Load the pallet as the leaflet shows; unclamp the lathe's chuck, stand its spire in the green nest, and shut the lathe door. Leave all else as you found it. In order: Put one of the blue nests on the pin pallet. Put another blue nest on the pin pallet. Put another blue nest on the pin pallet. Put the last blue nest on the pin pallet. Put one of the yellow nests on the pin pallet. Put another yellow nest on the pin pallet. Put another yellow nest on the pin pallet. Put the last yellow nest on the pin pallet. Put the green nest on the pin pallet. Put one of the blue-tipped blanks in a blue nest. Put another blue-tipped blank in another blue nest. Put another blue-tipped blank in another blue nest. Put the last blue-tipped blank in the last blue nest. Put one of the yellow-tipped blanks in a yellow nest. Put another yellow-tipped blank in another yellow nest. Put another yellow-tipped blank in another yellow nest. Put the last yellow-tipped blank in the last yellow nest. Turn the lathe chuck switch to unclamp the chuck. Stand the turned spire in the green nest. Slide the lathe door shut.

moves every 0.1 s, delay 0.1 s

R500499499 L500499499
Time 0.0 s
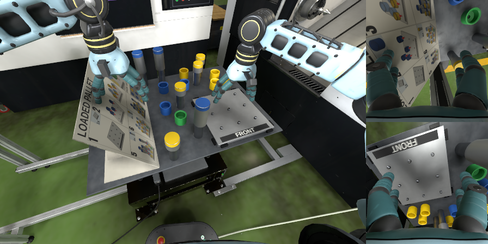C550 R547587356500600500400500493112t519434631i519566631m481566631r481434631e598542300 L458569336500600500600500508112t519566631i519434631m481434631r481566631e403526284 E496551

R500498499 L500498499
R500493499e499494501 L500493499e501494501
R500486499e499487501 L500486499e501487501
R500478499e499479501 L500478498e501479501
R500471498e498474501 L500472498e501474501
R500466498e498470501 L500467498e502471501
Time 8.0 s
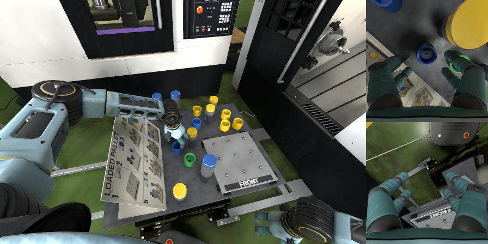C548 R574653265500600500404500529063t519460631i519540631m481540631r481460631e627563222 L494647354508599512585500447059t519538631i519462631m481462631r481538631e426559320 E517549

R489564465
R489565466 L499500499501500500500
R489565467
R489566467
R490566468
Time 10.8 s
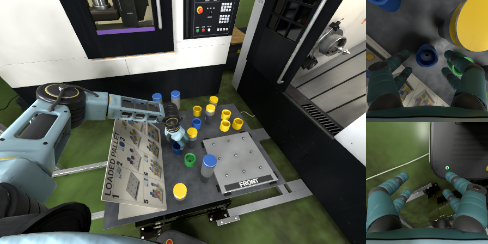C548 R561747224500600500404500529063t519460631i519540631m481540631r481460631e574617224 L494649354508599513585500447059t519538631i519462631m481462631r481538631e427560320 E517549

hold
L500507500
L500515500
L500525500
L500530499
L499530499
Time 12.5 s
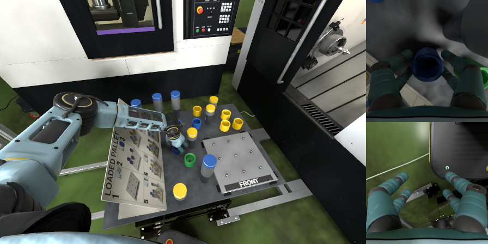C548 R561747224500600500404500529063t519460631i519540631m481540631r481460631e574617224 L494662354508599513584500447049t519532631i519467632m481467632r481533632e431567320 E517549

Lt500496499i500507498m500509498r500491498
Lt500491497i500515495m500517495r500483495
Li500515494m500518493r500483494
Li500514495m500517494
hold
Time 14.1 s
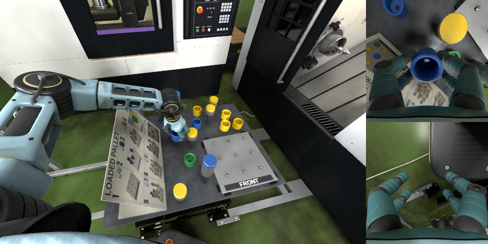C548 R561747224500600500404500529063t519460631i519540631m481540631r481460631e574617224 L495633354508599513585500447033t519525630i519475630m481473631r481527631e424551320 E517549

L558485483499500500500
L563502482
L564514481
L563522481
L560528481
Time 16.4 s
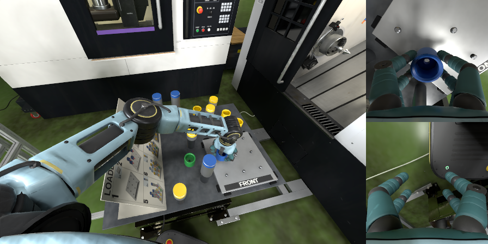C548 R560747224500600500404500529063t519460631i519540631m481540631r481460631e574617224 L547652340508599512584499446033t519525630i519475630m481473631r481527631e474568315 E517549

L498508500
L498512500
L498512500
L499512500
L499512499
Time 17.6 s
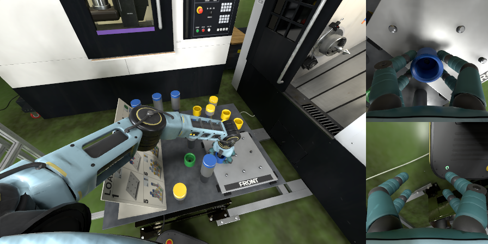C548 R560747225500600500404500529063t519460631i519540631m481540631r481460631e574617224 L547659340507599511584500446033t519525630i519475630m481473631r481527631e477572313 E517549

Lt500503500i500497500m500497500r500503500
Lt500505500i500495500m500495500r500505500
Lt500512500i500488500m500489500r500511500
Lt500510501
Li500493500m500495500r500505500
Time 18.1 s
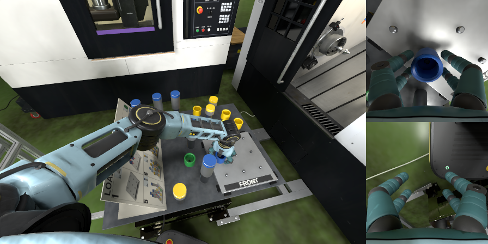C548 R560747225500600500404500529063t519460631i519540631m481540631r481460631e574617224 L547658340507599511584500446051t519534630i519467631m481465631r481535631e476572313 E517549

L499495499
L499485499
L498471504
L495458513
L490452525501500499500
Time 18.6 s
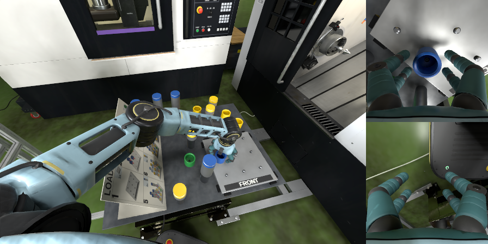C548 R560747225500600500404500529063t519460631i519540631m481540631r481460631e573617224 L547653341507599511584500446060t519538631i519462631m481462631r481538631e475570314 E517549

L484455538502500499500
L478463549503500498500
L472475556503500498500
L467484558503500498500
L461492557504500498500
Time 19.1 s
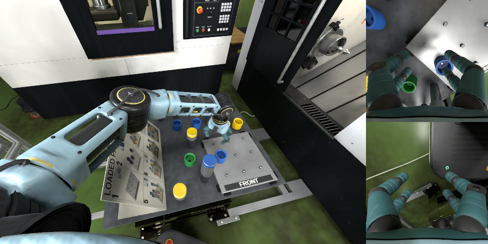C548 R560747225500600500404500529063t519460631i519540631m481540631r481460631e574617224 L540638358509599514584499446060t519538631i519462631m481462631r481538631e469562319 E517549

L456497554504499498500
L451501550505500498500
L447504546505500497500
L443507542505500497500
L441510537
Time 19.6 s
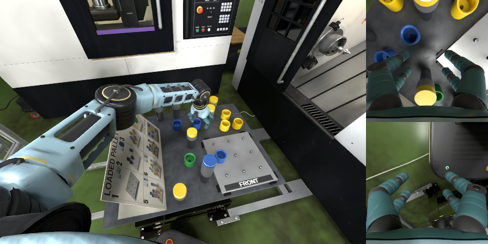C548 R560747224500600500404500529063t519460631i519540631m481540631r481460631e574617224 L522637379513597519584499446060t519538631i519462631m481462631r481538631e459562321 E517549

L439512531504499498500
L440515525504500498500
L446518519504500498500
L456519514
L469519508
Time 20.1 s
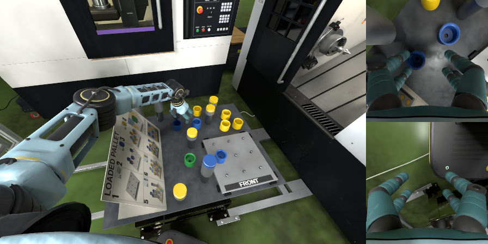C548 R561747224500600500404500529063t519460631i519540631m481540631r481460631e574617224 L499643391516596524584499446060t519538631i519462631m481462631r481538631e445565322 E517549

L481517504
hold
L497505500501499500500
hold
hold
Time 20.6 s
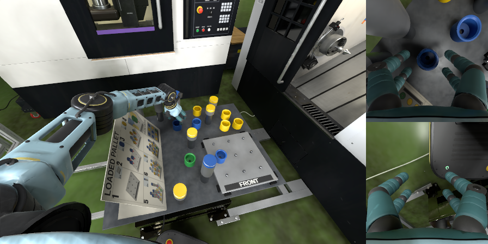C548 R561747224500600500404500529063t519460631i519540631m481540631r481460631e574617224 L492649393516596524584499446060t519538631i519462631m481462631r481538631e442568321 E517549

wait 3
L500499498
L501499498
hold
hold
L500506498500501500500
L500514497
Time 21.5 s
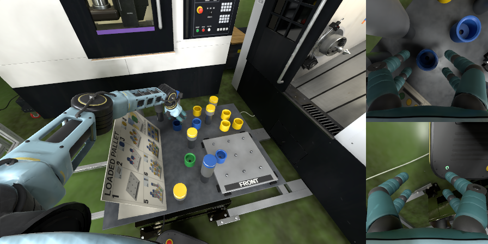C548 R561747224500600500404500529063t519460631i519540631m481540631r481460631e574617224 L493649393516595525585500447060t519538631i519462631m481462631r481538631e442568321 E517549

L500525497
L500531498
L500530498
L500525498
L500516498
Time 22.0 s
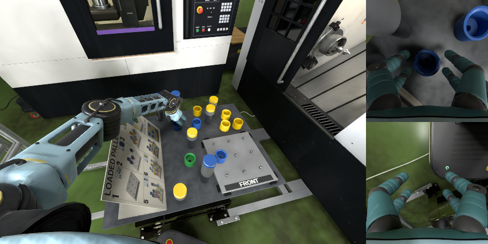C548 R561747224500600500404500529063t519460631i519540631m481540631r481460631e574617224 L493658393516596524584499446060t519538631i519462631m481462631r481538631e447573319 E517549

hold
hold
hold
hold
Lt499488500i500512500m500512500r500488500
hold
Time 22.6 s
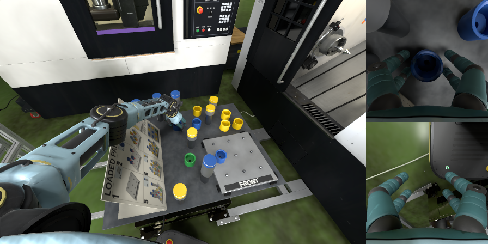C548 R561747224500600500404500529063t519460631i519540631m481540631r481460631e574617224 L493662392516596525584500446059t519538631i519462631m481462631r481538631e450576318 E517549

Lt500488500i500512500m500512500r500488500
Lt500488500i500512500m500509500r500488500
Lt500497499i500503499m500506499r500495499
Lt500493497i500512497m500515496r500487496
Lt500491496i500516495m500519494r500483495
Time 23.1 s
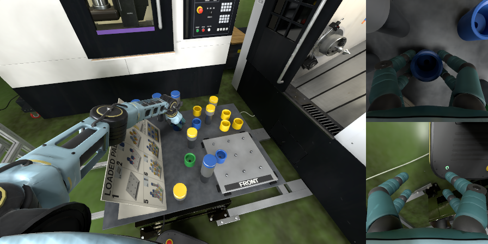C548 R561747224500600500404500529063t519460631i519540631m481540631r481460631e574617224 L493662392516596525584500446037t519526632i519473631m481470632r481528632e450576318 E517549

Lt500491497
Li500514496
hold
hold
L500488499
L501476499
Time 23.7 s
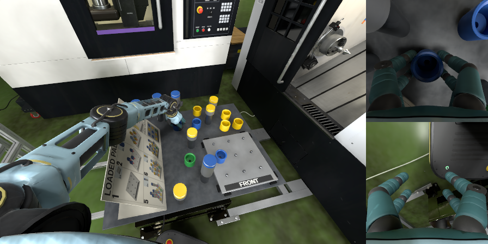C548 R561747224500600500404500529063t519460631i519540631m481540631r481460631e574617224 L493662392516596525584500446034t519525630i519474631m481472631r481528631e450576318 E517549

L507460499500499500500
L517452497500497500500i500515496m500518495r500482495
L534455494499494500500t500490497i500517495m500521494r500480494
L548463490499491500500t500488497i500519494m500523493r500477493
L559473484499489500500i500521493m500524492r500476492e540486502
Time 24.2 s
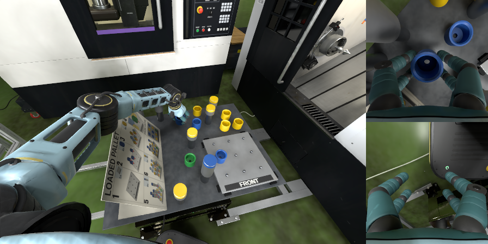C548 R561747224500600500404500529063t519460631i519540631m481540631r481460631e574617224 L500647392515596525586500449034t519525630i519475631m481472631r481528631e446568321 E517549

L563479479499488501500
L562483473499488500500
L560487467499487500500
L555491460499487500500
L551496454499487500500
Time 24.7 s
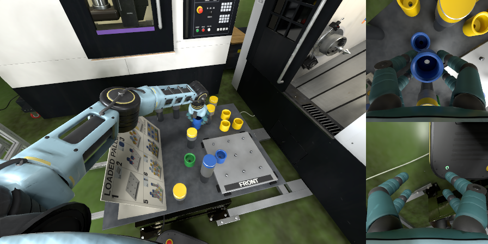C548 R560747224500600500404500529063t519460631i519540631m481540631r481460631e573617224 L521640384511596526593500463033t519524630i519475630m481472631r481528631e461563320 E517549

L545503450499488500500
L539512450499489500500
L529522456499491500500
L520528466499493500500
L511528479
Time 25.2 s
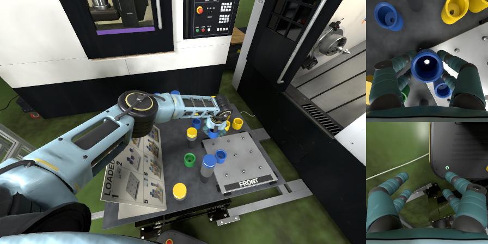C548 R560747224500600500404500529063t519460631i519540631m481540631r481460631e573617224 L539643366506596526598500479033t519524630i519475630m481472631r481528631e473564317 E517549

L504525489
L501516495
hold
hold
hold
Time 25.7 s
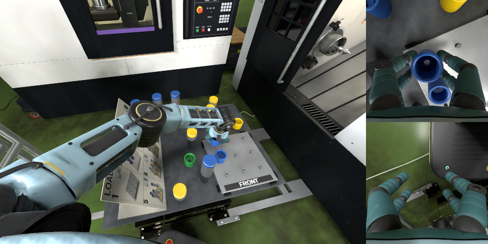C548 R560747224500600500404500529063t519460631i519540631m481540631r481460631e574617224 L543652361505597526598500483033t519524630i519475630m481472631r481528631e477569313 E517549

hold
hold
L498499500
L497499500
Li501520493m501524492r501476492
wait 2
Li501520494m501524492r501476492
Li501520494m501524492r501476492
Li501520494m501524492r501476492
L499501499t499489497i501520494m501524492r501476492
L498506499500500499500i501520494m501524492r501476492
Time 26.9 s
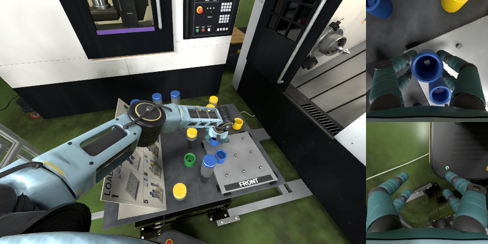C548 R560747224500600500404500529063t519460631i519540631m481540631r481460631e573617224 L542652361505596526598499483033t519524630i519475630m481472631r481528631e477569314 E517549

L498510499i501520494m501524492r501476492
L498512499i501520494m501524492r501476492
L499512499i501520494m501524493r501476492
L499512498i502519494m502524493r502476492
L499510498i502520493m502524492r502476491
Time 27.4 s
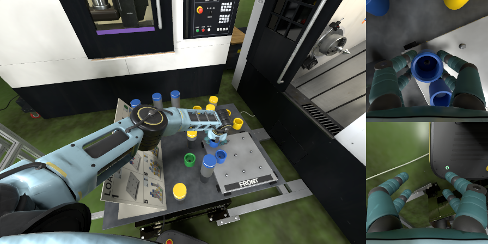C548 R560747224500600500404500529063t519460631i519540631m481540631r481460631e574617224 L542656361506597526598499483033t519524630i519475630m481472631r481528631e478571312 E517549

L499506499i502520493m502524492r502476492
Li502520493m502524492r502476492
Li502520493m502524492r502477492
Li502519493m502523492r502477492
Li502519493m502523492r502477492
Lt500491498i501515496m501518495r501482495
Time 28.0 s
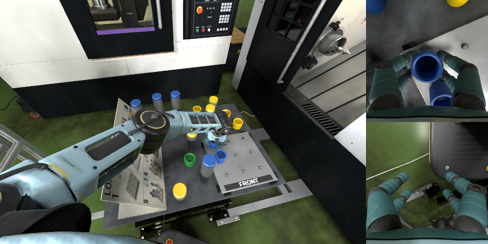C548 R560747225500600500404500529063t519460631i519540631m481540631r481460631e574617224 L542658361506596526598499483033t519524630i519475630m481472631r481528631e479573311 E517549

L499499499t500497499i500505499m500506499r500494499
L499498499t500501500i500499500m500499500r500501500
Lt500503500i500497500m500497500r500503500
Lt500505500i500495500m500495500r500505500
Lt500512500i500488500m500489500r500511500
Lm500491500r500509500
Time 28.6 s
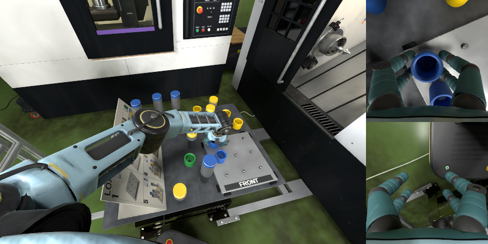C548 R560747224500600500404500529063t519460631i519540631m481540631r481460631e574617224 L542658361506596526598499483040t519528630i519472630m481469631r481531631e479573311 E517549

Li500493500m500495500r500505500
Lm500499500r500501500
L499493499m500501500
L499481499t500500501i500499501
L497464501
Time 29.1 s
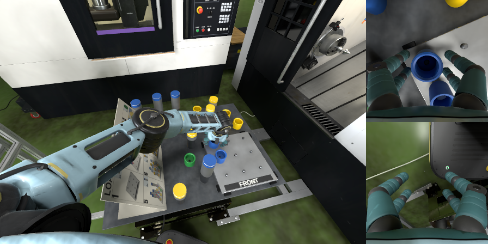C548 R560747224500600500404500529063t519460631i519540631m481540631r481460631e574617224 L542658361506596526598499483059t519538630i519463630m481461631r481539631e479573311 E517549

L494448504
L486440511501500500500
L477439520
L467444529501500500500
L459452536501500500500
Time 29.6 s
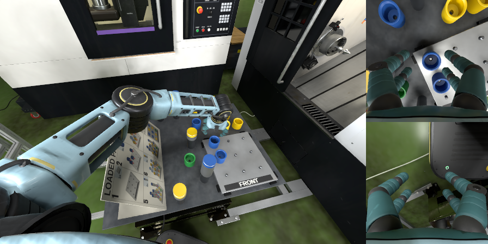C548 R560747224500600500404500529063t519460631i519540631m481540631r481460631e573617224 L538637365506596527598499483060t519538631i519461631m481462631r481539631e470561319 E517549

L452460540502500500500
L447468541502500500500
L443474540502499500500
L440478539502499500500
L438481537503500500500
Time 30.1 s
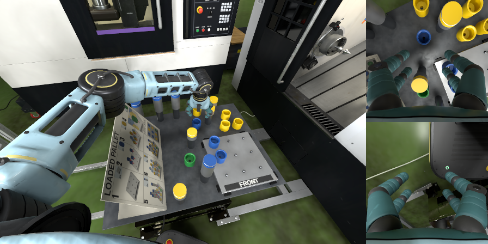C548 R560747224500600500404500529063t519460631i519540631m481540631r481460631e574617224 L518623381506595530598499483060t519538631i519461631m481462631r481539631e454553323 E517549

L436482534503500500500
L435483531503500500500e460491498
L433484528503500500500e461491496
L432484525503500500500
L431484522503499500500
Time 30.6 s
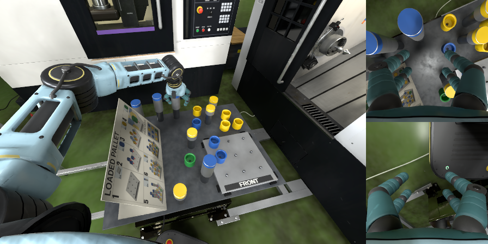C548 R561747224500600500404500529063t519460631i519540631m481540631r481460631e573617224 L493616395507594533598499482060t519538631i519461631m481462631r481539631e438550323 E517549

L430485518503499500500
L429485515503500500500
L428486511503500500500
L428486507503500500500
L427487503
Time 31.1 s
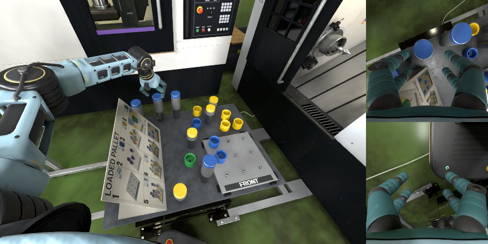C548 R561747224500600500404500529063t519460631i519540631m481540631r481460631e573617224 L464610402507593537598499483060t519538631i519461631m481462631r481539631e421548318 E517549

L427488500503500500500
L427489497
L427490494503500500500
L428492490503499500500
L428495487
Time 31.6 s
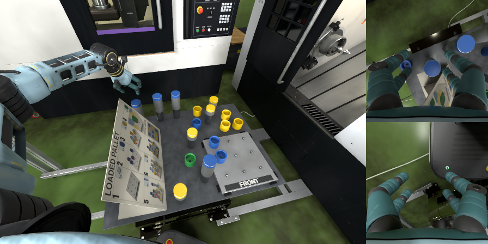C548 R561747224500600500404500529063t519460631i519540631m481540631r481460631e574617224 L438606402508591540598499482060t519538631i519461631m481462631r481539631e405548309 E517549

L433505486502499500500
L442519486502500500500
L459537489
L476554493
L490565496e506514507
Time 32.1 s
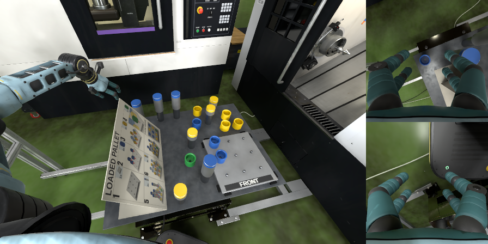C548 R561747225500600500404500529063t519460631i519540631m481540631r481460631e574617224 L412613397509590543598499483060t519538631i519461631m481462631r481539631e395550299 E517549

L498570498
L500567498
L501561498
L501551498
L501540498
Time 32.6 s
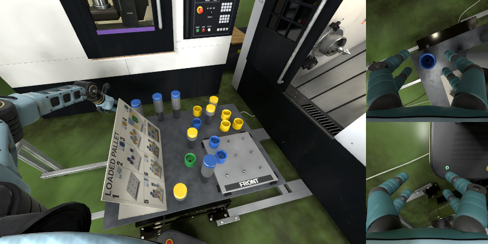C548 R561747224500600500404500529063t519460631i519540631m481540631r481460631e574617224 L410639397508590543599499483060t519538631i519461631m481462631r481539631e399557303 E517549

L501527498
hold
hold
hold
hold
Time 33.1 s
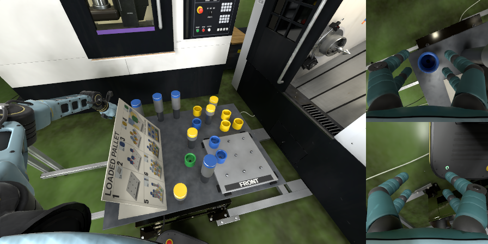C548 R561747224500600500404500529063t519460631i519540631m481540631r481460631e574617224 L410648397508590543599499483060t519538631i519461631m481462631r481539631e402562305 E517549

hold
hold
L502499499
L503498499
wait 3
L501507498500500501500
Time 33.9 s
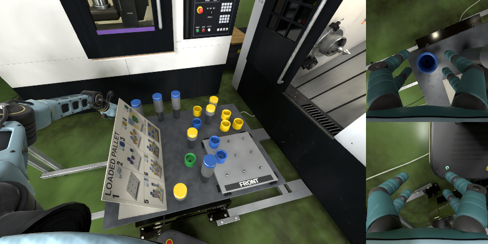C548 R561747224500600500404500529063t519460631i519540631m481540631r481460631e574617224 L410648397508590543599499483060t519538631i519461631m481462631r481539631e402562305 E517549

L502515498
L502526498
L501532498
L501532498
L501527498
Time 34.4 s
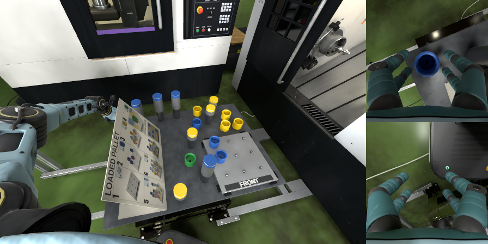C548 R561747225500600500404500529063t519460631i519540631m481540631r481460631e574617224 L411655397508590543599500483060t519538631i519461631m481462631r481539631e405566307 E517549

L501517498
hold
hold
hold
hold
Lt500488500i500512500m500512500r500488500
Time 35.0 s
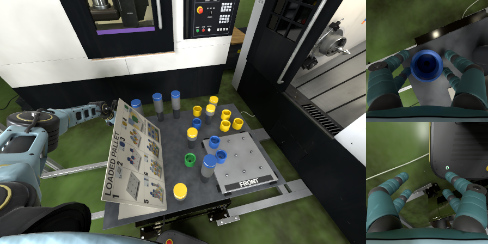C548 R561747224500600500404500529063t519460631i519540631m481540631r481460631e574617224 L411662396508590543599500483060t519538631i519461631m481462631r481539631e409571308 E517549

hold
Lt500488500i500512500m500512500r500488500
Lt500488499i500513499m500505500r500491500
Lt500497499i500505499m500506499r500494499
Lt500493497i500512496m500516496r500486496
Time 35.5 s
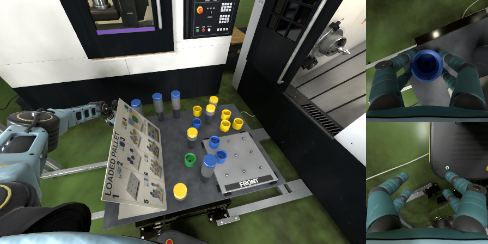C548 R561747224500600500404500529063t519460631i519540631m481540631r481460631e574617224 L411662396508590543599500483036t519525632i519473632m481469632r481529632e409571308 E517549

Lt500491497i500516495m500520495r500483495
Lm500519495
hold
Li500514496
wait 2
L501488499
L500477499
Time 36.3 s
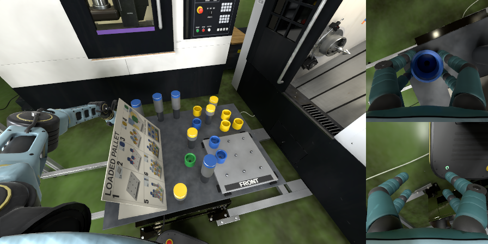C548 R561747224500600500404500529063t519460631i519540631m481540631r481460631e574617224 L411662396507590543599500483035t519525631i519474631m481471631r481529631e409571308 E517549

L500459499
L500445499
L501434499t499490497i500516495m500520494r500481494
L501429498t499488496i500519494m500523493r500479493e477465487
L501427498t499487496i500521493m500525492r500476492
